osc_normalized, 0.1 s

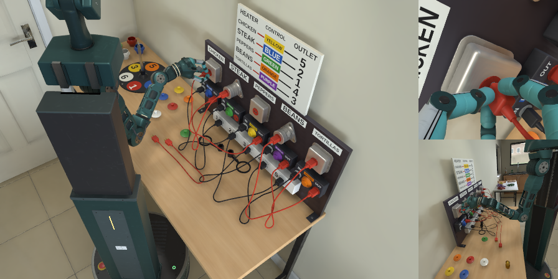R 486 -345 323, 49 -72 -49, -24 42 -87, 13, tips 0 -1 149, 19 11 151, -19 11 151. Base. Camera -856 -376 1308, 68 0 -73, 2 -100 1

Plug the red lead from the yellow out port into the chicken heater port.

[0.000, 0.000, 0.000, 0.000, 0.000, 0.000, 0.80, 0.000, -0.006, 0.000, 0.007, 0.002, -0.001, -0.007, 0.002, -0.001, 0.000, 0.000, 0.000]
